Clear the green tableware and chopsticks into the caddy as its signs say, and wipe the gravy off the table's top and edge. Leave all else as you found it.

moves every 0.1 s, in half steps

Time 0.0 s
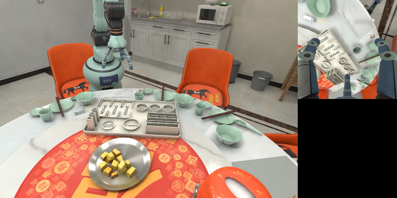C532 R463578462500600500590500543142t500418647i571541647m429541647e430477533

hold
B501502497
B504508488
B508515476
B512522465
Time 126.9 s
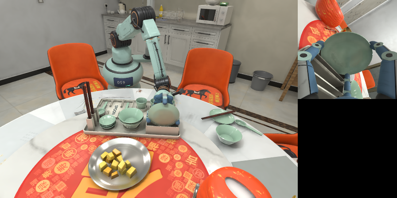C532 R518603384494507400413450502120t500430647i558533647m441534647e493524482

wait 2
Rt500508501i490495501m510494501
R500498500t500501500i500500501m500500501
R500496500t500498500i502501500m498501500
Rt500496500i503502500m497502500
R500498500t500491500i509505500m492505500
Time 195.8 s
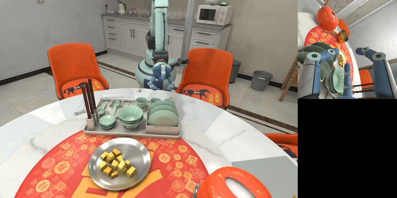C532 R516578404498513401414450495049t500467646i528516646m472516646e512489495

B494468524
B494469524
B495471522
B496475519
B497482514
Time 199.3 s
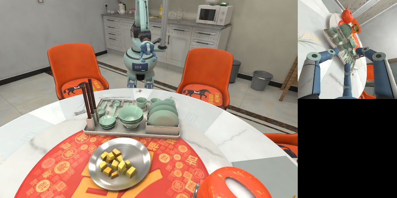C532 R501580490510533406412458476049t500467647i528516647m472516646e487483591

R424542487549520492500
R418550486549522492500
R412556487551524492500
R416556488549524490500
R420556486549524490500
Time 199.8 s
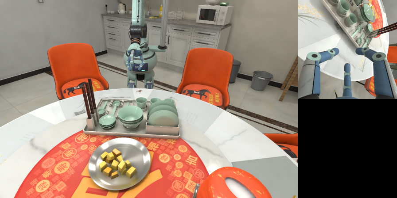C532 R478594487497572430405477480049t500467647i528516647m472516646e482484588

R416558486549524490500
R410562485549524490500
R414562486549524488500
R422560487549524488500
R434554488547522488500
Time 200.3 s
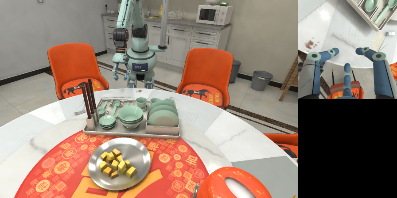C532 R458609484495594467401492493049t500467647i528516647m472516646e473498570

R446546488545520490500
R465538492537516491500
R481526496525510493500
R494512499512504497500
hold
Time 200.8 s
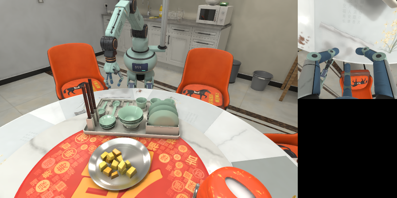C532 R447620483500600500400500506049t500467647i528516647m472516646e466514557

hold
hold
R500500500
hold
R500514500
R500538502
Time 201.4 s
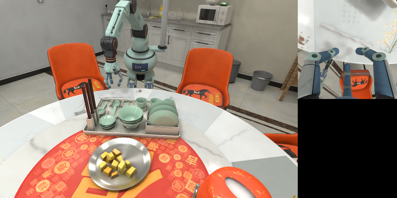C532 R447621483500600500400500506049t500467647i528516647m472516646e466514556

R500556502
R502558502
R502552502
R500540500500500500500
R500528500
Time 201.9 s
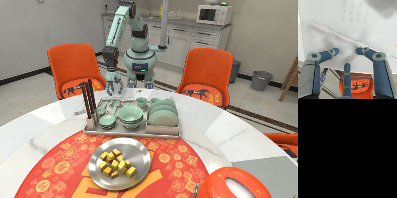C532 R448635484500600500400500506049t500467647i528516647m472516646e465521552

R500512500
hold
hold
Rt500505500i496498500m504498500
hold
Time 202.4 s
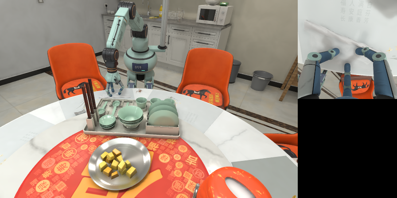C532 R448636484500600500400500506046t500470647i527516646m473516646e465522552

Rt500505500i496498500
Rt500505500i496498500m504498500
Rt500505500i496498500m504498500
Rt500505500i496498500m504498500
Rt500505500i496497500m504498500
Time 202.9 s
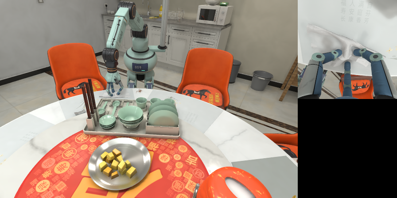C532 R448636484500600500400500506034t500476647i522513646m478513646e465522552

Rt500505500i496497500m504498500
Rt500505500i496497500m504497500
Rt500506500i496498500m504497500
Rt500506500i496498500m504497500
Rt500506500i496498500m504498500
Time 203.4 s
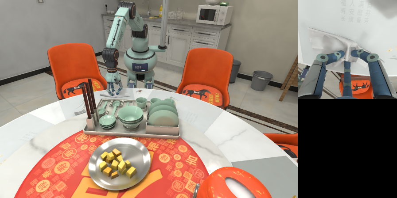C532 R448636484500600500400500506020t500484647i517510647m484509647e465522552

Rt500506500i496497500m504498500
Rt500506500i496497500m504498500
Rt500506500i496497500m504497500
Rt500506500i495497500m504497500
Rt500506500i495497500m505497500
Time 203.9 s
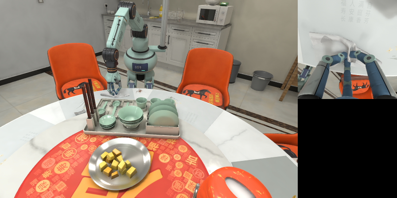C532 R448636484500600500400500506007t500492647i512506647m489506647e465522552

Rt500506500i495497500m505498500
Rt500501499i495497499m505497499
Ri494496499m506496499
Ri497498499m507496499
Rt500507497i494497496m507497496
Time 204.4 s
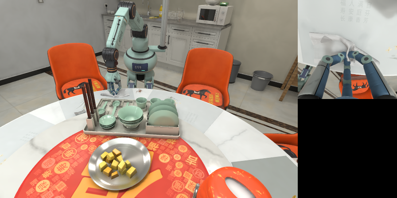C532 R447635484500600500400500506003t500491648i509504648m492504649e465522552

Rt500513494i488494492m512494492
Rt500517491i482490488m518490487
R500502500t500517491i482489488
R498484500
R506464499500498500500
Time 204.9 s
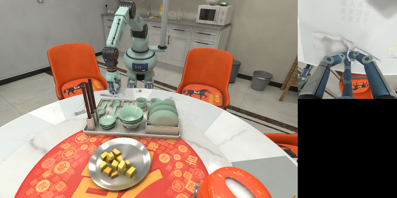C532 R448634484500600500400500506002t500494647i508506647m492506648e465521552

R543462505500488500500
R584474512500478500500
R609486515500476500500
R607496515502480500500
R568500510
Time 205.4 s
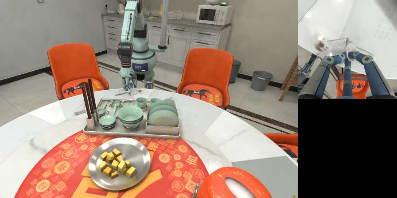C532 R471628487500600500401500488002t500494647i508506647m492506648e476513556

R522500501
hold
hold
hold
R549500508500492500500
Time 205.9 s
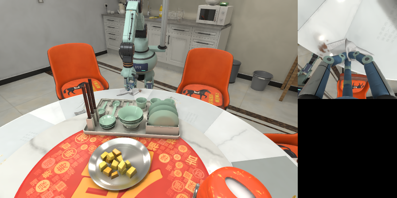C532 R473628487500600500401500488002t500494647i508506647m492506648e477513556

R598504514500484500500
R611510515500478500500
R596520513500476500500
R555534507500484500500
R516542502
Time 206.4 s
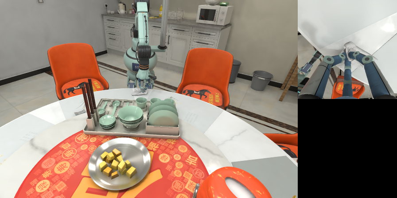C532 R495634491499600501404499471002t500494647i508506647m492506648e488513556

R500530500500500498500
hold
hold
hold
R478510503
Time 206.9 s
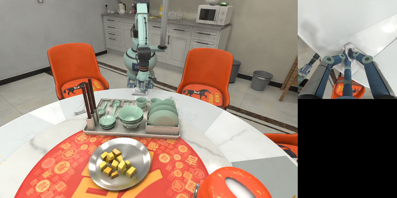C532 R495636490500600500404500471001t500494647i508506647m492506648e488515555

R454510504
R442510505
R442508507
R456508517
R473508527
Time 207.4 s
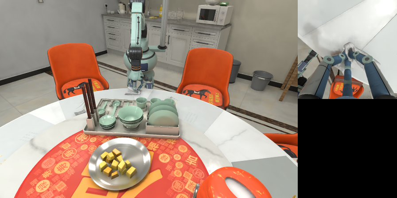C532 R483636493500600500404500471001t500494647i508506647m492506648e483513555

R505508526
R536510514
R553510506
R555508503
R540508515
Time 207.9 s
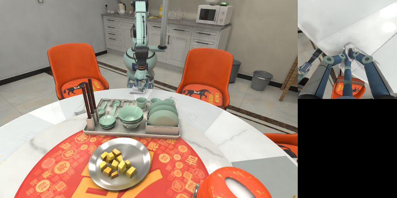C532 R491636495500600500404500471001t500494647i508506647m492506648e487511557

R519508528
R489508526
R460508515
R443508509
R442508507
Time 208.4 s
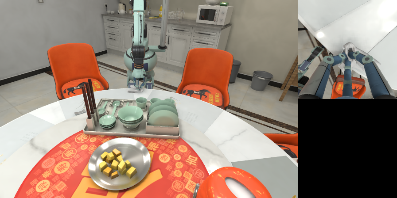C532 R487636500500600500404500471001t500494647i508506647m492506648e484509559

R454508516
R467508526
R499508524
R532508516
R551508508
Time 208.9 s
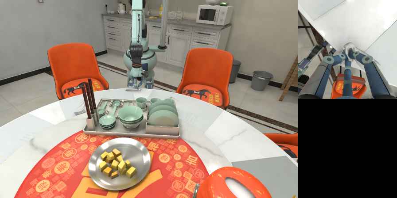C532 R485636504500600500404500471001t500494647i508506647m492506648e483507561

R557508501
R556508499
R548508498
R530508498
hold
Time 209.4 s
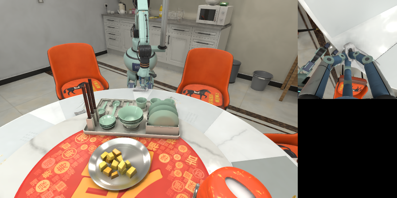C532 R496636504500600500404500471001t500494647i508506647m492506648e489507560

hold
hold
hold
hold
R500488502496502498500
R502470502490506497500
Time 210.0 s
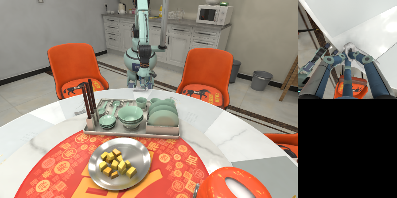C532 R496635504500600500404500471002t500494647i508506647m492506648e489506561

R502470504479522492500
R505482507468536486500
R510492513464542484500
R516498516462546484500
R523502519462546484500
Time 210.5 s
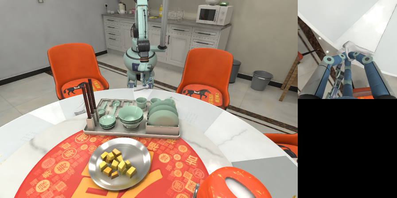C532 R498630506506596474400506498001t500494647i508506647m492506648e488497570

R527504523460544485500
R531508526460542487500
R536510528460536489500
R538512528461530491500
R540514529461526493500
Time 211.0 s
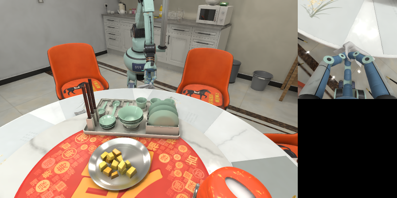C532 R507632512501577437409527532001t500494647i508506647m492506648e497499569

R538516528459522497500
R533516524458520499500
R529516521454516500500
R524516515452512502500
R517518510452510504500
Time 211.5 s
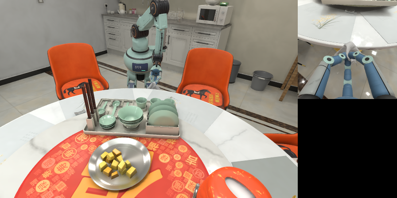C532 R515636518489547412416542533001t500494647i508506647m492506648e520521560

R512520503454508504500
R505528489470506502500
R498534482488506499500
R496522486
R499508494
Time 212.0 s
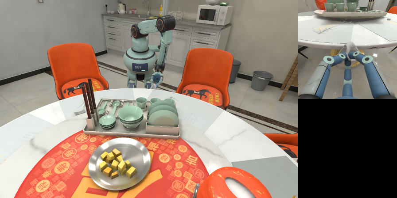C532 R516642516483526405417548528001t500494647i508506647m492506648e530541556

hold
hold
hold
hold
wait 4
R475500493500496500500
